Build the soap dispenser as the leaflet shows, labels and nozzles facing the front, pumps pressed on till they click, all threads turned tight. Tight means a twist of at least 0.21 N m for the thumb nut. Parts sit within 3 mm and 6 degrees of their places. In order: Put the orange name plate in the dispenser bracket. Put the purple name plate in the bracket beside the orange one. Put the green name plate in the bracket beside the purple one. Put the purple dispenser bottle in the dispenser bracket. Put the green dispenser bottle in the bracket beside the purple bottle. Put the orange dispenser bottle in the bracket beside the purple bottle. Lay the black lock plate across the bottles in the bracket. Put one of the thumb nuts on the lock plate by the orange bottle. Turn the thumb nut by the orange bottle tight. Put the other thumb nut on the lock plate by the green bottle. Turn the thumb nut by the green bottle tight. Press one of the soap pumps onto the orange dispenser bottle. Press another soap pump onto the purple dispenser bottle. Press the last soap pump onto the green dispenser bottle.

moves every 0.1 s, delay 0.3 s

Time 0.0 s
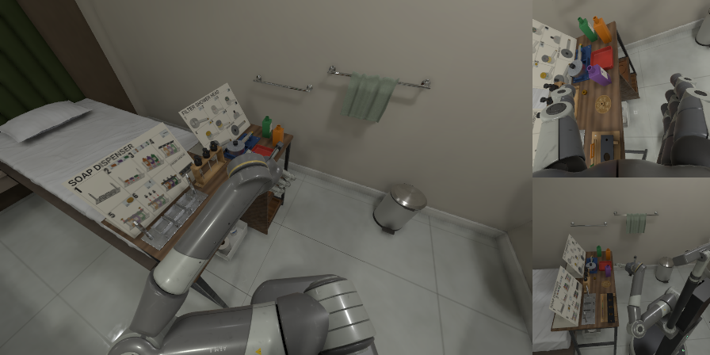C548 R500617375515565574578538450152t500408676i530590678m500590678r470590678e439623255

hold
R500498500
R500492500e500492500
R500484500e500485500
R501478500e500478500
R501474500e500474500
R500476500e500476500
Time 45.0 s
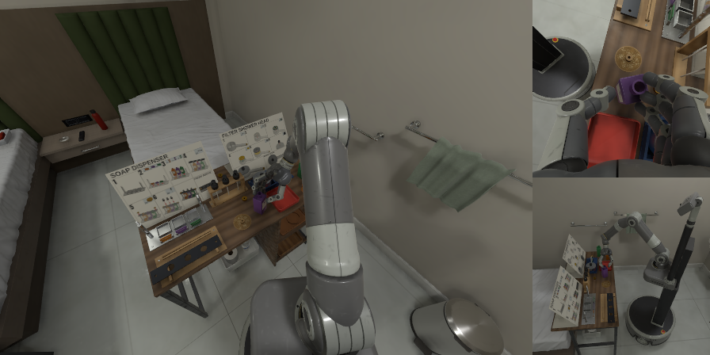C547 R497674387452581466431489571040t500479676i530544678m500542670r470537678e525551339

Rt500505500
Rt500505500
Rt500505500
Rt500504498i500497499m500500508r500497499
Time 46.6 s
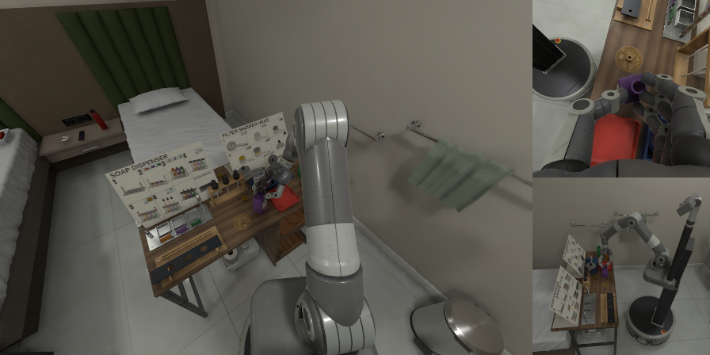C547 R498673387454581464430492571018t500499671i530541678m500540670r470533678e525551338

R500479501499499498500t500469503i500515500m500515505r500516500
R499478502500498498500t500467503i500512500m500512505r500512500
R497483505501495498500t500472502i500505500m500508504r500505500
R496491509503491497500i500498500m500501503r500498500
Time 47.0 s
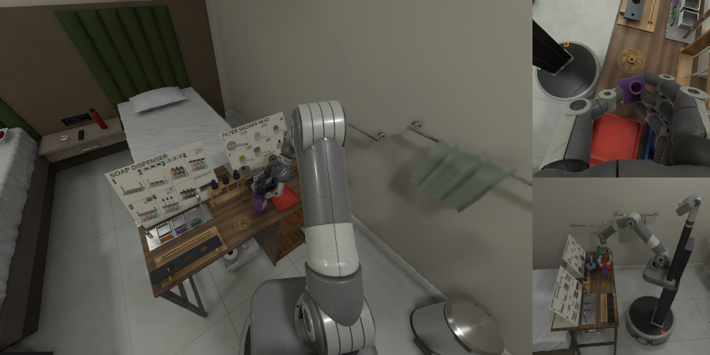C548 R498670386458581459429499571030t500491673i530546678m500545671r470540678e524551337

R495496512505489496500t500491500i500495500m500497502r500495500
R494497513505488496500i500493500m500495501r500494500
R494498512505488496500i500493500m500494500r500495500e487505502
R495499511505490496500i500493500m500493500
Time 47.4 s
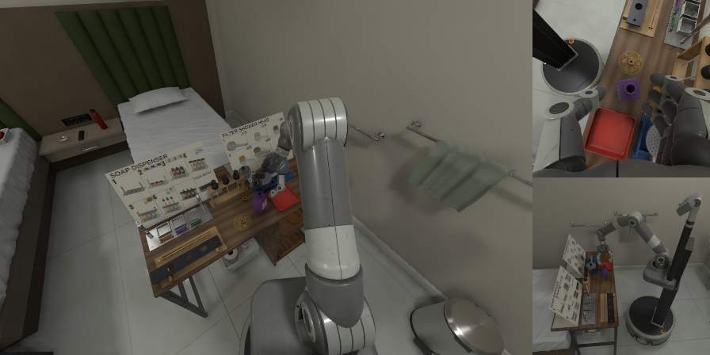C548 R497662388464584459424499565076t500459676i530555678m500558677r470550678e523549335

R496499508504493497500i500494500m500493500
R498500505503495498500m500493500
R499500503m500494500
hold
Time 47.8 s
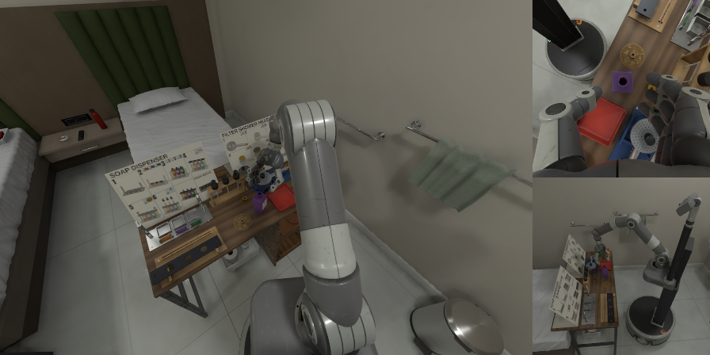C548 R495661394477589460413500550072t500455676i530547679m500550678r470544678e518551336

R500501500500500500500
hold
hold
hold
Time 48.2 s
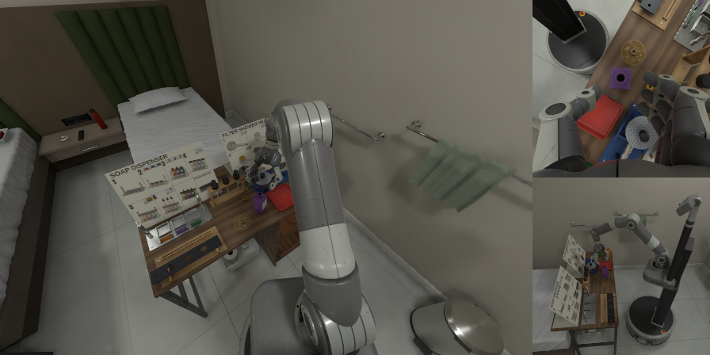C548 R494661395479590461412500547066t500455676i530544679m500544678r470544678e517551336

R500507497t500502500i500498500m500499500r500499500
R499516494500501500500t500508499i500495499m500496500r500495499
R497523491t500503500i500498500m500498500r500498500
R496526490500501500500t500510498i500494499m500494499r500494499
R495527490t500498500i500499500m500499500r500499500
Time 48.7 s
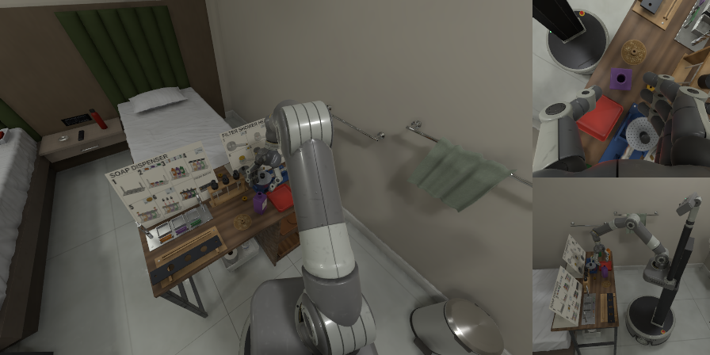C548 R494663394479590461412500547065t500455676i530543679m500543678r470543678e517551336

R495524491
R496519493i500502500
R497514494r500501500
R499507497
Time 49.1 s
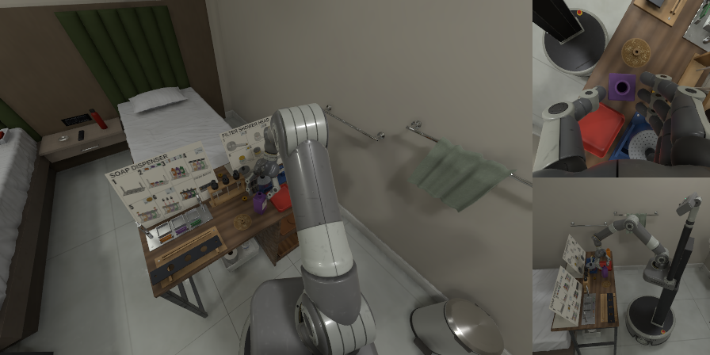C548 R492674390479590461412500548055t500461675i530539678m500539678r470539678e516553338

hold
hold
R500500500t500504500i500496500m500496500r500496500
Ri500495500m500495500
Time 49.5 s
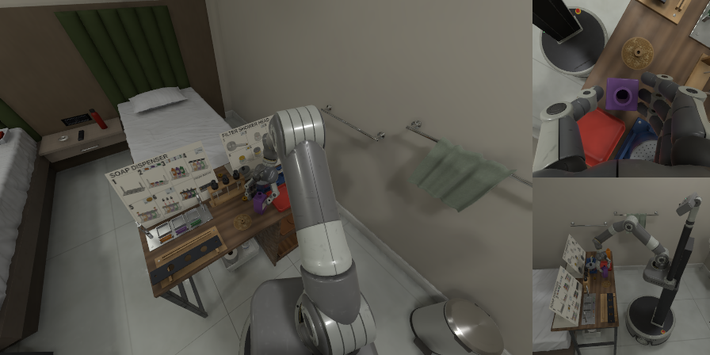C548 R491679388479590461412500548059t500458675i530541678m500540678r470540678e515555339

Rt500504500m500495500r500496500
Rt500505500i500495500m500495500r500496500
Ri500495500m500495500r500496500
Rt500505500i500495500m500495500r500496500
Rt500499500i500495500m500500499r500496500
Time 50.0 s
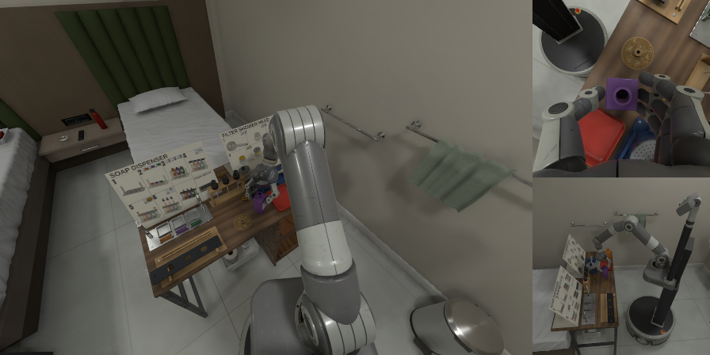C548 R491679388479590462412500548051t500461676i530536678m500536678r470536678e515555339

Rt500499500i500501500r500496500
Rt500505499i500498499m500497499r500499500
Rt500515497i500494499m500492499r500496499
Rt500524494i500489498m500488498r500491498
Rt500524492i500488497m500487497r500489497
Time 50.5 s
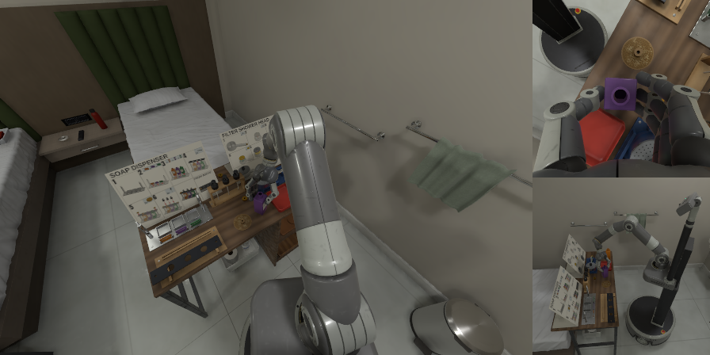C548 R491679388479590462412500548049t500461676i530533678m500534677r470532678e515555339

Ri500487497m500486497r500488497
Rt500523493
Rm500485497
hold
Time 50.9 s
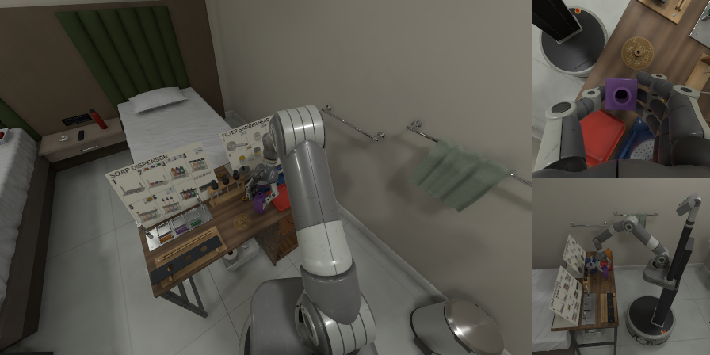C548 R491679388479590462412500548044t500465676i530532678m500533678r470532678e515555339

hold
R500490499
R498480498500501500500
R491476492500502500500
R483477485500502499500
R471479479500503499500e488482477
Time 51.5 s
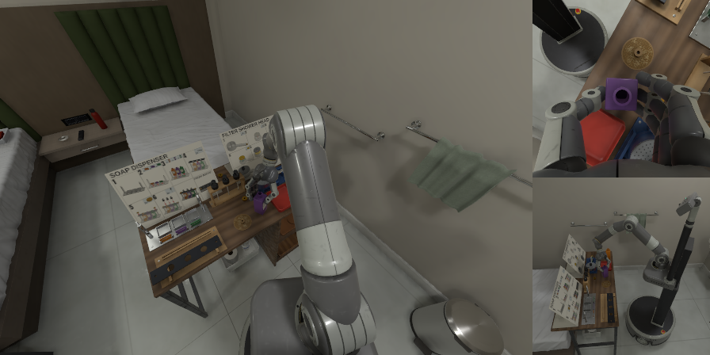C548 R491678388479590462412500548044t500465675i530532678m500533678r470532678e515554338

R463481475500505499500
R458484476500505499500
R456487478500506499500
R454489481500506499500
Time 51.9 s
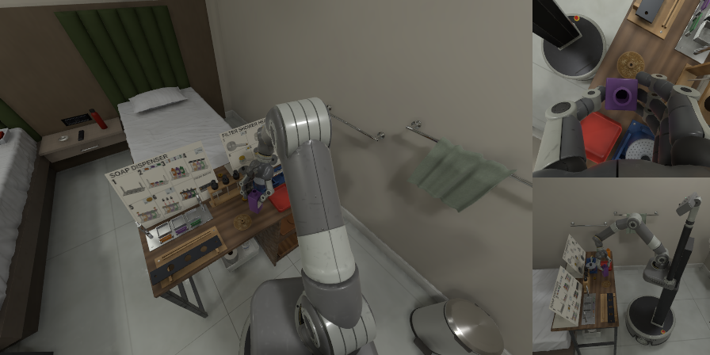C548 R483668382478590463414500552044t500465675i530532678m500533678r470532678e513547330

R452490482500506499500
R451492486500507499500
R451494488500507499500
R451495490500507499500e480504491
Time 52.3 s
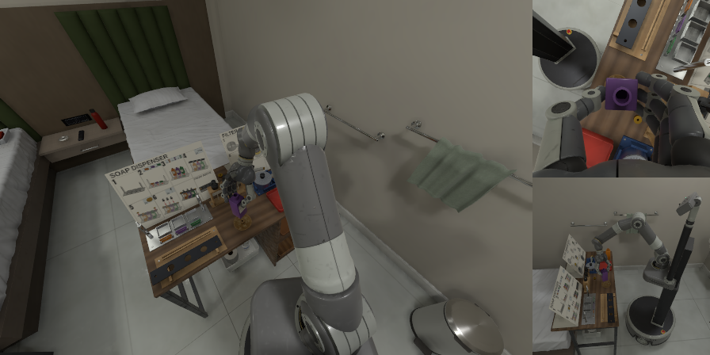C548 R464662372477591465419502559044t500465675i530532678m500533678r470532678e507542320

R450496491500507500500e478506493
R449497493500507500500
R449498496500507499500
R449500498500507499500
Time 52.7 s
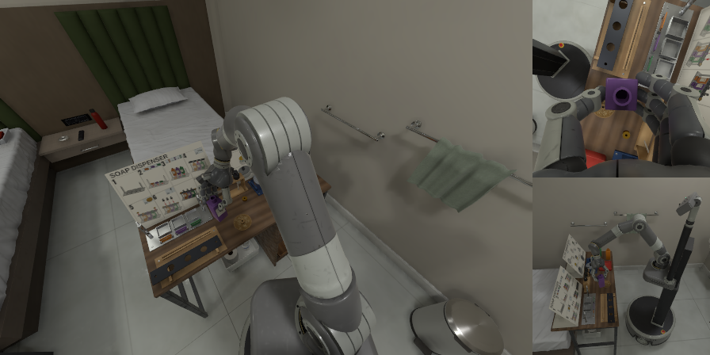C548 R442659367475591468426504567044t500465675i530532678m500533678r470532678e499542316

R449502500500506500500
R449503502501506500500
R450505503501506500500
R455509504500505500500
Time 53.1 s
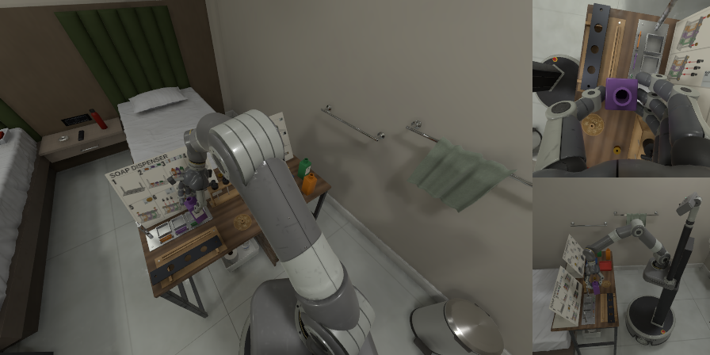C548 R419658364474592470434506575044t500465675i530532678m500533678r470532678e489547315

R463513506500504500500
R477517505
R488519503501502501500
R496519502
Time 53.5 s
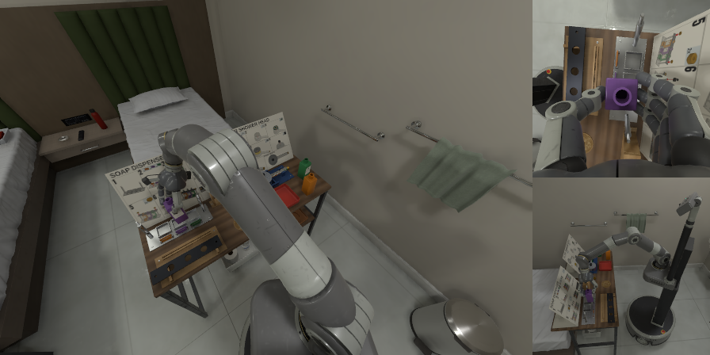C548 R396661366473592472441507580044t500465675i530532678m500533678r470532678e475561318

R500517501e495507501
R501511501
hold
hold
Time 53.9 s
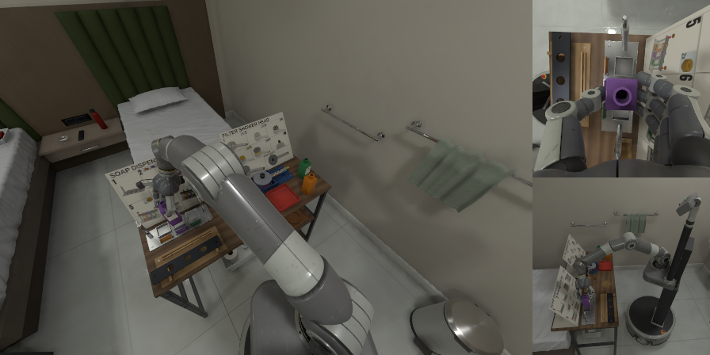C548 R390669367473592473443507582044t500465675i530532678m500533678r470532678e472566320

hold
R501500500
hold
R501501501501500501500
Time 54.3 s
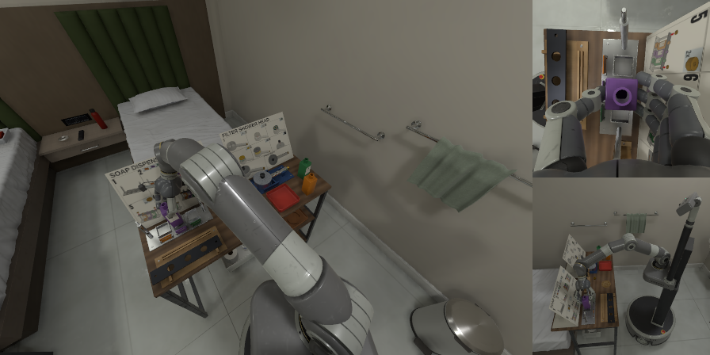C548 R390671367472592473443506582044t500465675i530532678m500533678r470532678e471567320

R500503502501501501500
R500503502501502501500
R500502501501501501500
hold
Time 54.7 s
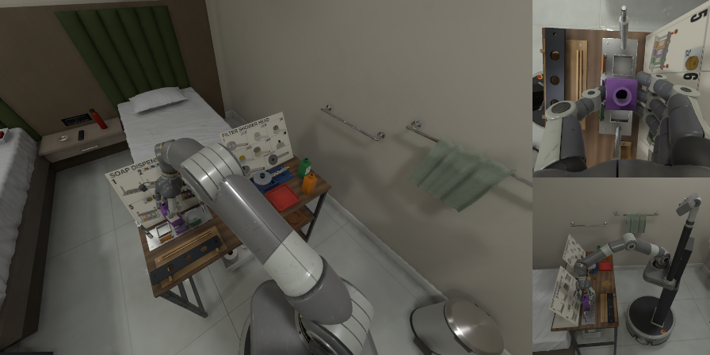C548 R391672367471592474443505582044t500465675i530532678m500533678r470532678e471566320

R501500500
hold
hold
hold
R500501500
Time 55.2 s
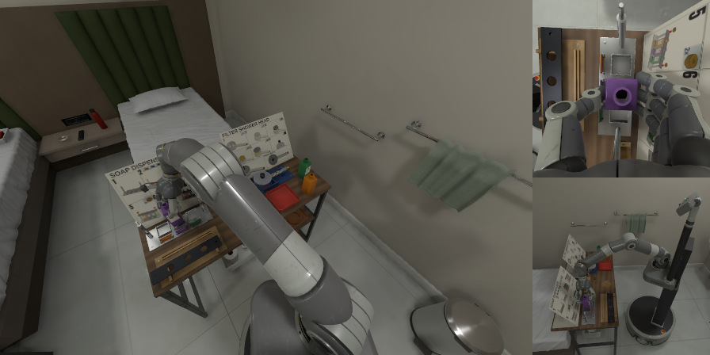C548 R391673368470592476444504583044t500465675i530532678m500533678r470532678e472566319

R500503500
R499503500
R498502500t500522494m500484496
R498502500
R500502500500500501500
R502503500501500502500
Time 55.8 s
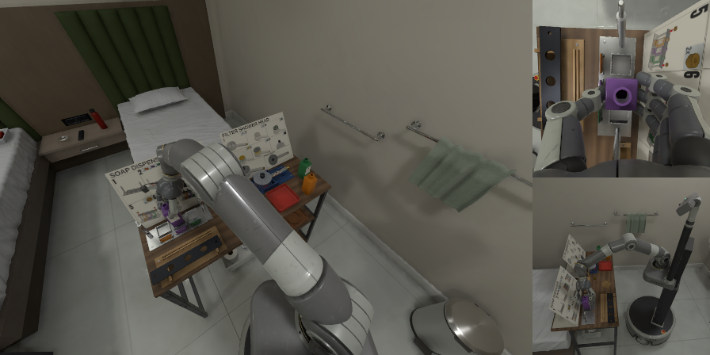C548 R390674368470592476444504583044t500465675i530532678m500533678r470532678e471566320

R504503500501500503500
R504503499501501504500
R504504499501501504500
R504504500501500504500
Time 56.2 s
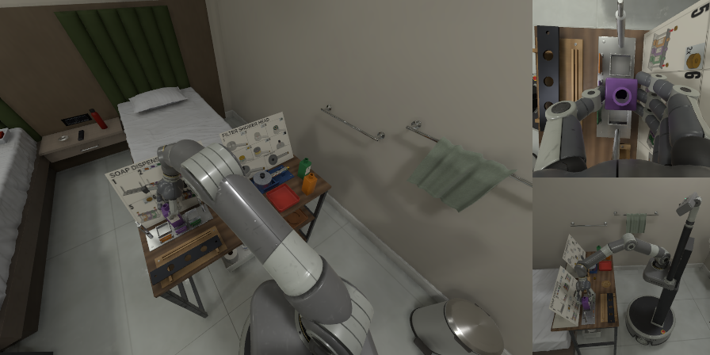C548 R390675368469592476443502582044t500465676i530532678m500532678r470532678e472566320

R503504500500500503500
R502504500500500502500
hold
R501501500
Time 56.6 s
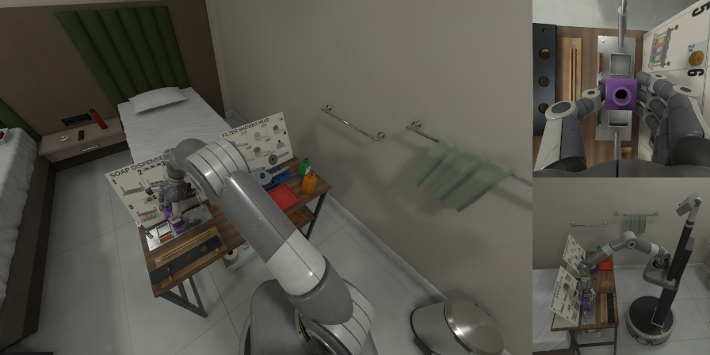C548 R392677367464590477444499583044t500465676i530532678m500532678r470532678e474564321

hold
hold
Rt500514496i500492498m500491497r500493498
Rt500502500i500499500m500498500r500499500
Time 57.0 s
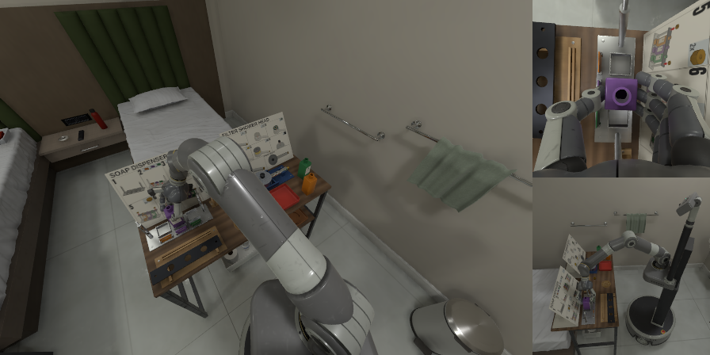C548 R392678367462590477444498583044t500465676i530532678m500532678r470532678e475564321

Rt500499500i500501500m500501500r500501500
Rt500498500i500503500m500502500r500503500
Rt500497500i500503500m500504500r500504500
Rt500494500i500507500m500506500r500507500
Rt500493500i500508500m500507500r500507500
Rt500495500i500506500m500505500
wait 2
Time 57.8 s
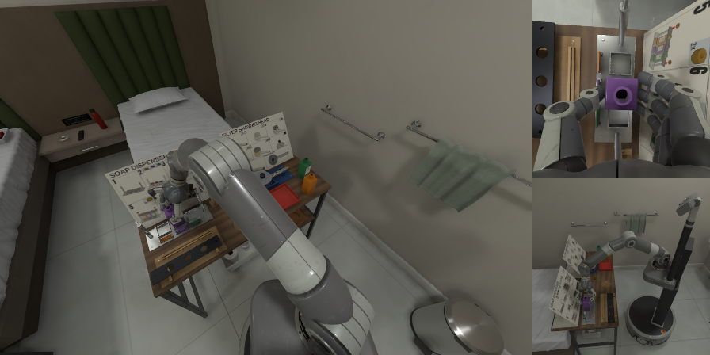C548 R392678367462590477444498583054t500460676i530537678m500538678r470538678e475564321

hold
hold
R503488501
R505477503t500498500i500502500m500502500r500502500
R507469505
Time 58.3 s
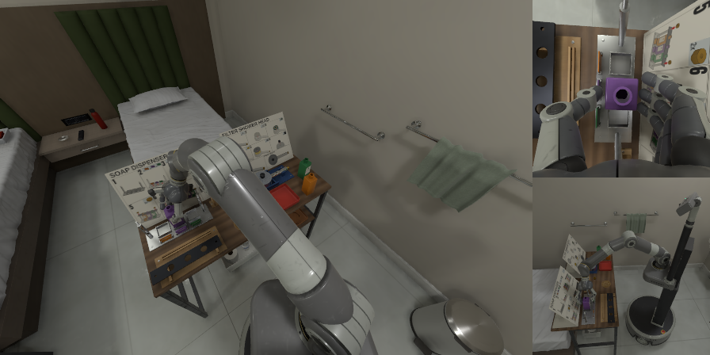C548 R392678367462590477444498583061t500456676i530542678m500541678r470541678e475564321

R510466506500499499500m500502500
R518468510
R528473514501499498500
R537478518501499497500
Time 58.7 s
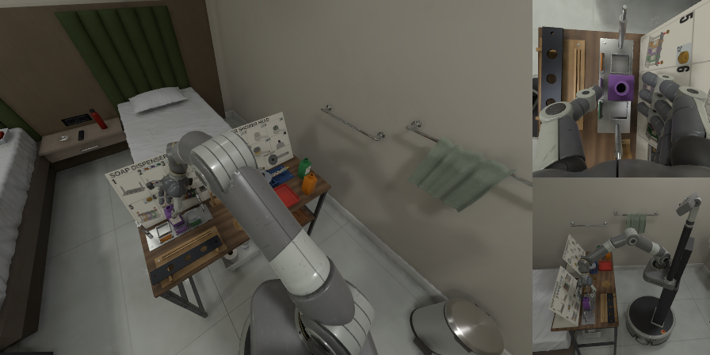C548 R395668369462590477444497583064t500455676i530543678m500542678r470543678e478559320

R542482521501499497500
R545487523501499497500
R547489524501499497500e515492503
R547491523502499497500
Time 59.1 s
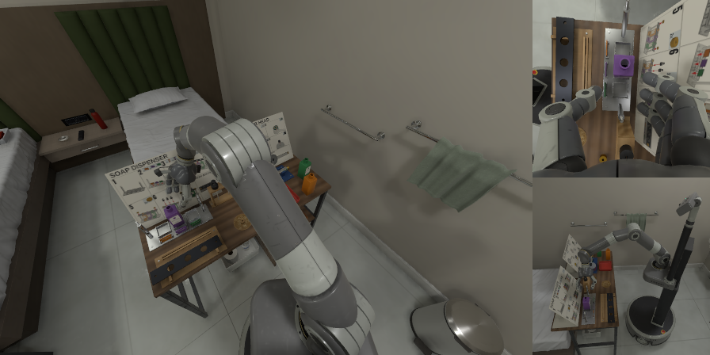C548 R408656376465591479443498582065t500455676i530543678m500543678r470543678e485552319

R546493523502499496500
R546494523502499496500
R547496524502499496500
R547496523502499496500
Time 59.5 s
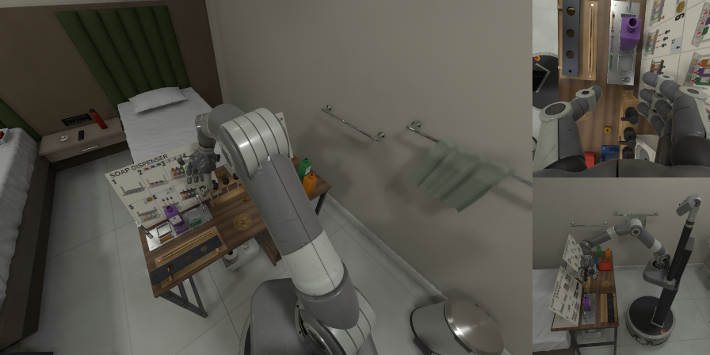C548 R429652386469593481442497581065t500455676i530543678m500543678r470543678e493548320

R546496523502499496500
R546497523502498496500
R546499524502498496500
R546499524502499496500e508503509
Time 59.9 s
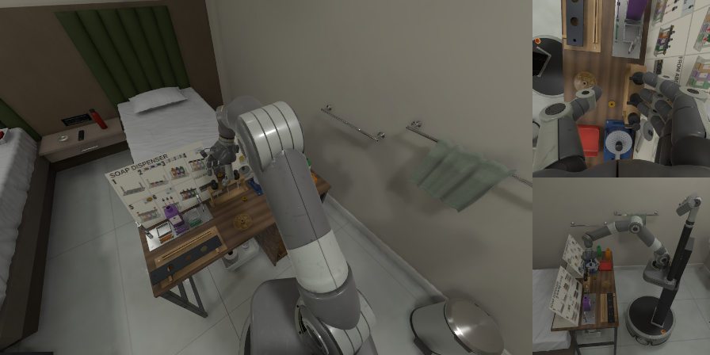C548 R449650397474595484441498580065t500455676i530543678m500543678r470543678e500546322

R547499523502499496500
R546500523503499495500
R547501524503499496500
R547501523503499496500
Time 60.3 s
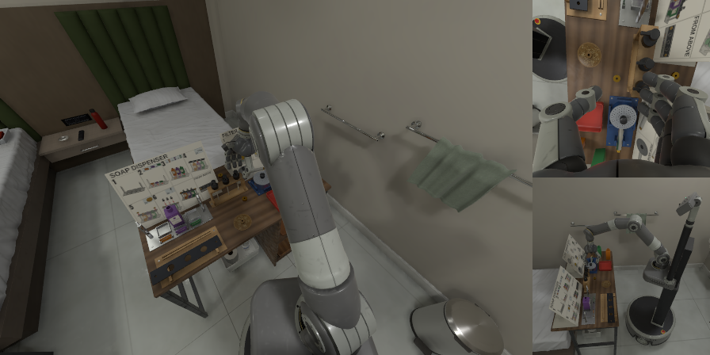C548 R470649407480597486439498579065t500455676i530543678m500543678r470543678e505547326

R547501523503499496500
R546502523503499496500
R546503523503499496500
R546503523502499496500
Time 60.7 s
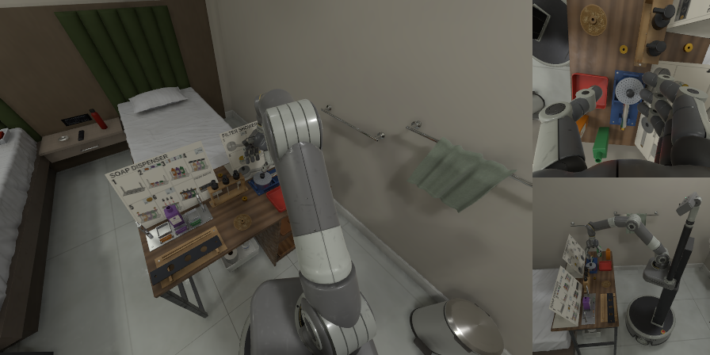C548 R491649418486599490437499578065t500455676i530543678m500543678r470543678e510549331

R546504523502499497500
R547505524503499497500
R547505523503499497500e513515515
R546506523503499497500
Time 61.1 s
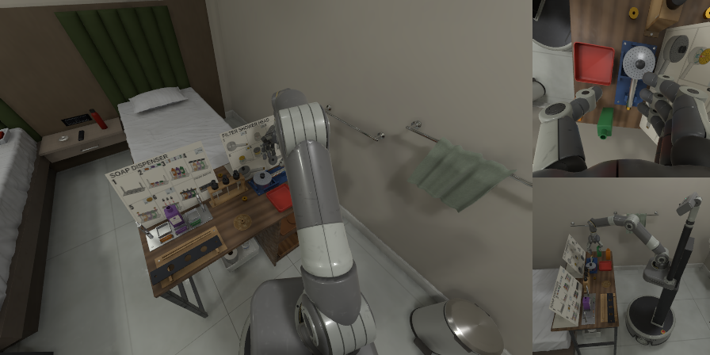C548 R511651428492599493436500577065t500455676i530543678m500543678r470543678e516553338

R545508523503500497500
R546510523503500497500
R544511522502499497500
R537514519502499498500
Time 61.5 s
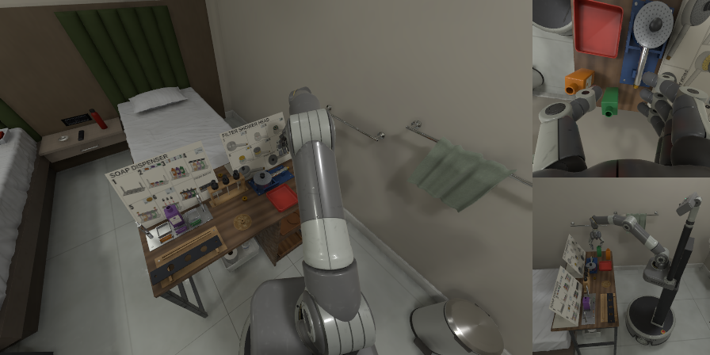C548 R532653439496600497435500576065t500455676i530543678m500543678r470543678e523560345

R529516515
R517516508502500499500
R507515504
R501509501
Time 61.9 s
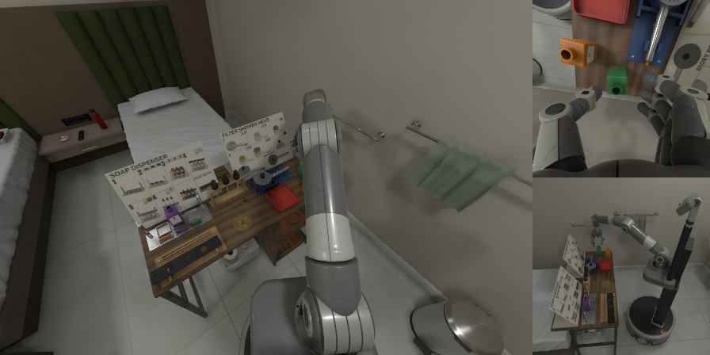C548 R550659448499600499434500575065t500455676i530543678m500543678r470543678e532571352

hold
hold
hold
R500508497500499500500
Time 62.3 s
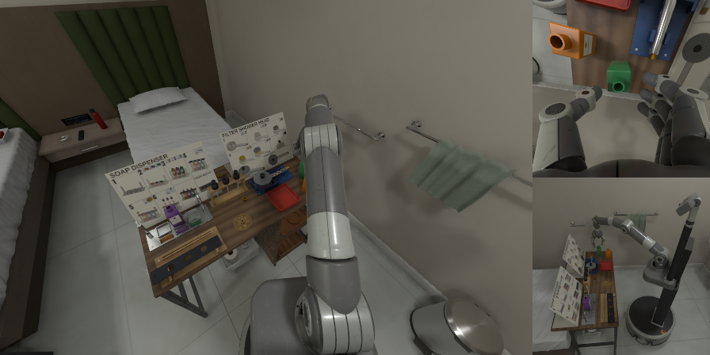C548 R553664450499600500434500575065t500455676i530543678m500543678r470543678e535575355

R500516495500498500500t500505500i500497500m500498500r500498500
R500520496t500502500m500497500
R500519498t500507499i500496499m500496500r500496500
R500518499t500501500i500499500m500499500r500499500
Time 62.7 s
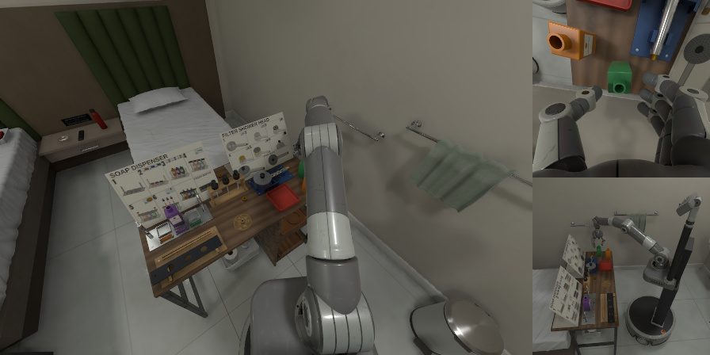C548 R553666449500600500433500574065t500455676i530543678m500543678r470543678e535574355

R500515499
R500509499t500498500
hold
Rt500499500
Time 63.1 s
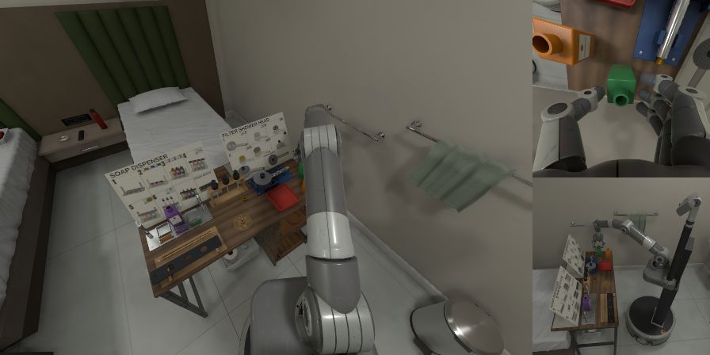C548 R553675448500600500433500574058t500459675i530540678m500540678r470540678e534576355

Rt500504500i500495500m500496500r500496500
Rm500495500r500495500
Rt500504500i500495500m500495500r500495500
Rt500504500i500494500m500495500r500495500
Rt500505500i500494500m500495500r500495500
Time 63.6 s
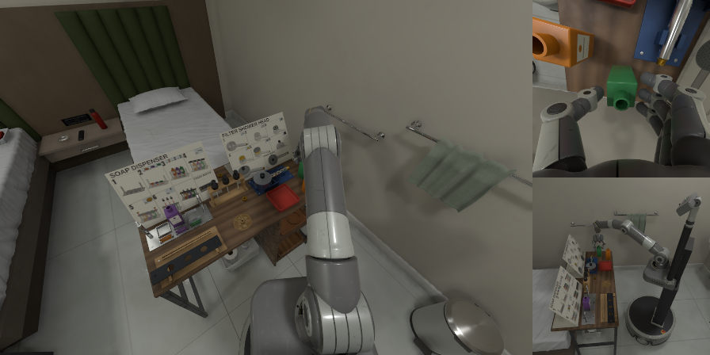C548 R553676448500600500433500574057t500459676i530539678m500539678r470539678e534577356

Ri500494500m500495500r500495500
Rt500499500i500494500m500499500r500495500
Rt500499500i500499500m500501500r500495500
Rt500505499i500498499m500497499r500498499
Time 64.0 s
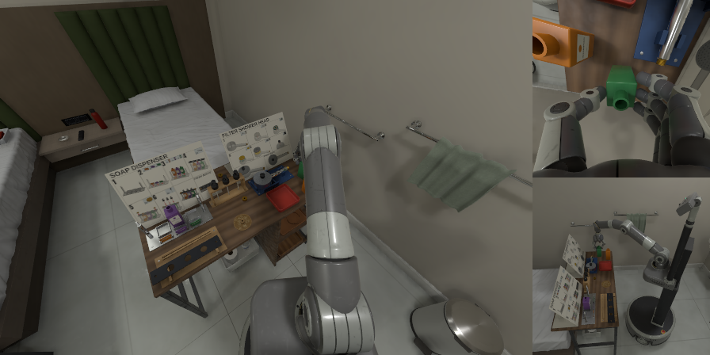C548 R553676448500600500433499574048t500463676i530532678m500534678r470533678e534576356

Rt500516496i500494498m500492498r500496498
Rt500524493i500489497m500488497r500492497
Rt500524493i500489497m500488497r500489497
Ri500488497m500487497
